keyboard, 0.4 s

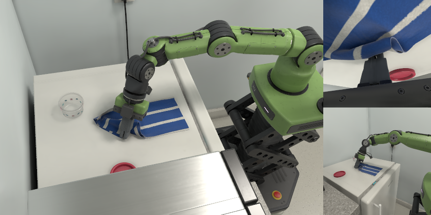R -60 863 589, -19 89 -41, 94 4 -34, 2. Camera 882, 5 78 63, 100 -7 0

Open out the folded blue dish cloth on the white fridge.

> r10 w1 z3
